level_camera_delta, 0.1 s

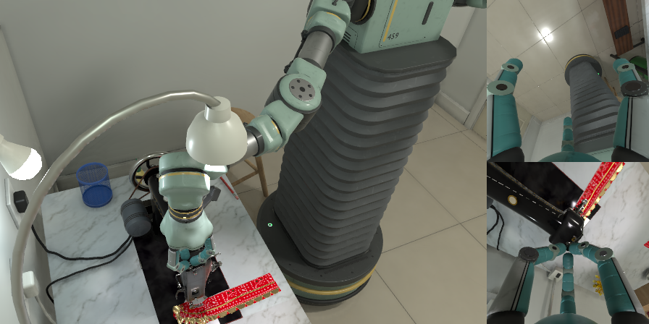R -61 726 492, 0 100 0, 49 0 -87, 6, tips 0 -12 145, 10 5 145, -9 6 144. L 601 473 699, 0 100 0, -91 0 -41, 142, tips 0 82 147, 71 -41 147, -71 -41 147. Camera 923, 5 68 73, 100 -7 0

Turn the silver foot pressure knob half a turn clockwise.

R501493502499496504516t500494502i507504502m493504502 L501499502500500500500
